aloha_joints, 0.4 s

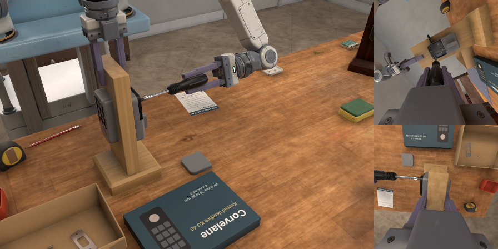R joints -24 30 88 0 62 25, 711 8 284, 1 0 -100, 0 -100 0, 35. L joints 29 69 77 66 104 99, 729 193 221, 2 -100 -1, 36 2 -93, 29. Torso joints 726. Camera 1364 -194 649, -69 41 -60, 52 86 -1
[0.515, 1.211, 1.350, 1.144, 1.820, 1.727, 0.36, -0.424, 0.526, 1.532, -0.005, 1.074, 0.428, 0.44, 0.726]

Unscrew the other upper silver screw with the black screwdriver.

[0.513, 1.201, 1.361, 1.154, 1.837, 1.728, 0.24, -0.428, 0.535, 1.538, -0.002, 1.068, 0.426, 0.31, 0.726]
